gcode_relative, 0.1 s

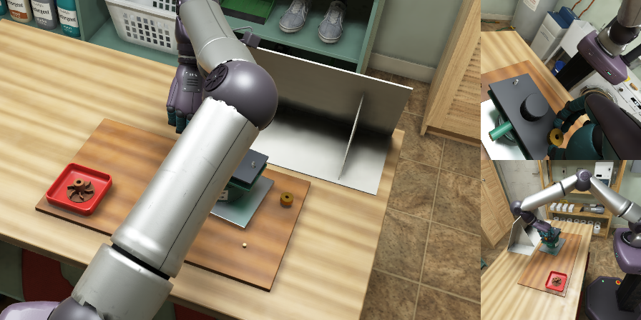R 558 -4 1028, 1 1 -100, -99 -15 -1, 26, tips 15 26 124, 24 67 125, 6 67 125, -10 41 66, -21 39 59. Base. Camera -229 -196 1836, 67 9 -73, 20 -98 6

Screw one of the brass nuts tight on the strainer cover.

G91 G1 X-0.2 Y0.4 Z0.2 A0.0 B-0.3 C0.6 S18.0
M100 (thumb) 0.0 2.4 0.0
M100 (index) 0.0 -2.1 0.0
M100 (middle) 0.0 -2.1 0.0
